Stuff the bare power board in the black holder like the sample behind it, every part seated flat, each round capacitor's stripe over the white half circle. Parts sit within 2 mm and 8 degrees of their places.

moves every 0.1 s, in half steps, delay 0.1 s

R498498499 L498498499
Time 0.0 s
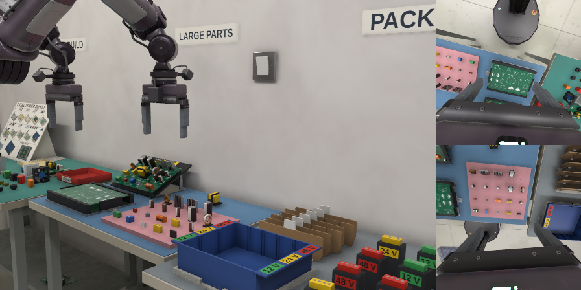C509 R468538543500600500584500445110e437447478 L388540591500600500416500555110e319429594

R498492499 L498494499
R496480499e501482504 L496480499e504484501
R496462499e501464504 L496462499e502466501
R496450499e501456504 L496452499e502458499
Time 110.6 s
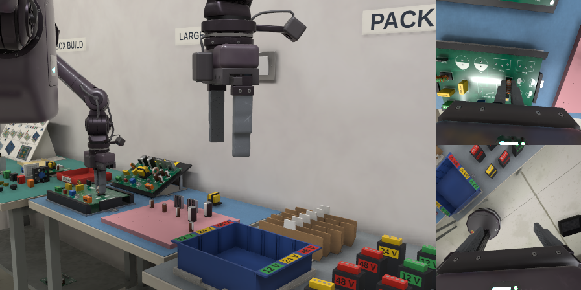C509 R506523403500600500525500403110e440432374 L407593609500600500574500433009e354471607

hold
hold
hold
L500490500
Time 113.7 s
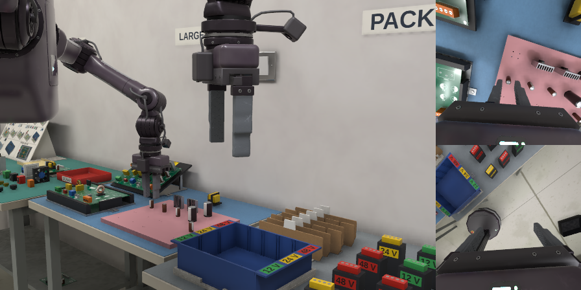C509 R506523403500600500525500403110e440432374 L451592591500600500586500448026e392485614

L498516499
L498530501
L498528501
L498518499500500500482
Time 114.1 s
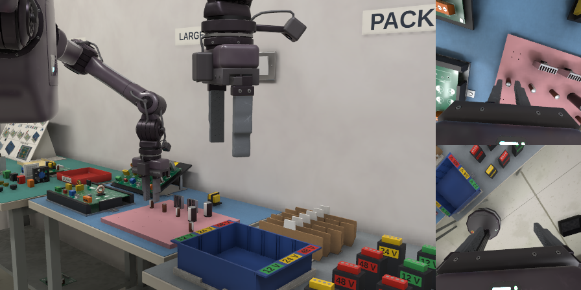C509 R506523403500600500525500403110e440432374 L451596591500600500586500448026e393486614

L498508501
L498502501
hold
hold
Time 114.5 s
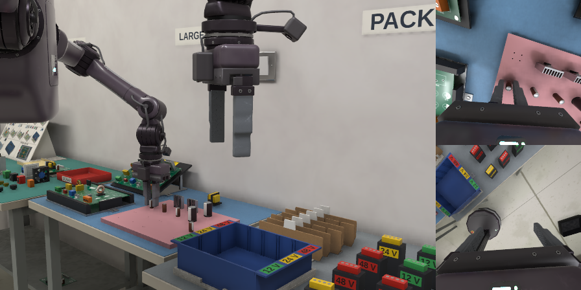C509 R507523403500600500525500403110e440432374 L451599591500600500586500448012e394487614

hold
L499496498500500500495
L500482500
L496464501499504498500
L487448504500514500500
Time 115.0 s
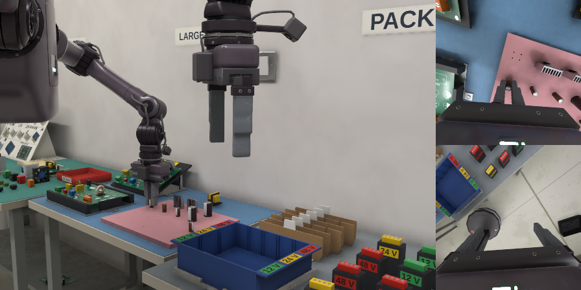C509 R507523403500600500525500403110e440432374 L451597591500600500585500448012e394487614

L475442507500526500500
L460460514500544500500
L447484520500560500500
L440496524500570500500
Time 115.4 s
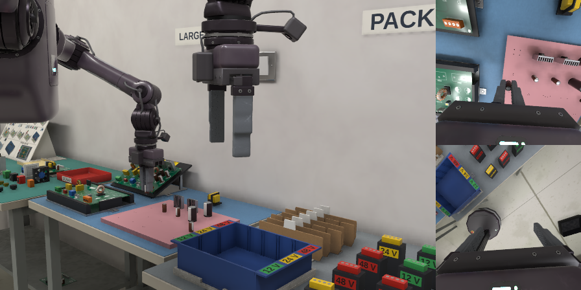C509 R507523403500600500525500403110e440432374 L447587592500600500577500436012e385482615

L436500525500576500500
L434500525500578500500
L433500526500578500500
L434500525500578500500e442482486
